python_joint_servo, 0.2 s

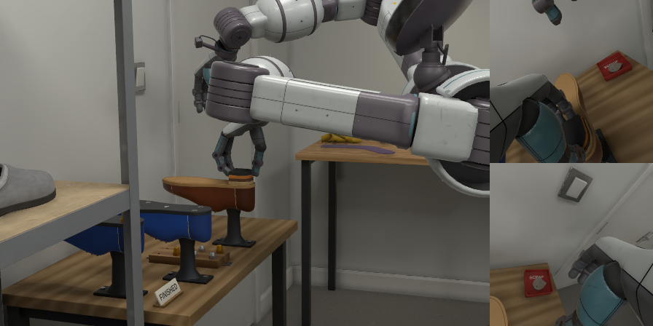R joints 14 128 22 108 85 -78 95, 702 -493 355, 1 0 -100, 52 -86 0, 70, tips 21 12 153, 30 103 154, 6 103 154. L joints 133 -4 -91 100 61 -87 92, 597 -343 207, 1 0 -100, -97 24 -1, 48, tips 22 -23 153, 30 -90 154, 5 -92 154. Torso joints 328. Base. Camera 411 1650 567, 9 -98 -17, -100 -9 -1
right.servo_j([0.251, 2.226, 0.383, 1.880, 1.488, -1.368, 1.658])
right.gripper.move(0.070)
right.move_thumb(0.021, 0.012, 0.153)
right.move_index(0.030, 0.103, 0.154)
right.move_middle(0.006, 0.103, 0.154)
left.servo_j([2.324, -0.070, -1.589, 1.747, 1.071, -1.524, 1.606])
left.gripper.move(0.048)
left.move_thumb(0.022, -0.023, 0.153)
left.move_index(0.030, -0.090, 0.154)
left.move_middle(0.005, -0.092, 0.154)
torso.move(0.328)
base.move(0.000, 0.000, 0.000)

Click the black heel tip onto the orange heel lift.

right.servo_j([0.252, 2.226, 0.383, 1.881, 1.488, -1.369, 1.658])
right.move_thumb(0.022, 0.012, 0.153)
right.move_index(0.030, 0.104, 0.154)
left.servo_j([2.324, -0.070, -1.583, 1.743, 1.080, -1.528, 1.600])
left.gripper.move(0.033)
left.move_thumb(0.026, -0.065, 0.139)
left.move_index(0.029, -0.063, 0.146)
left.move_middle(0.006, -0.077, 0.150)
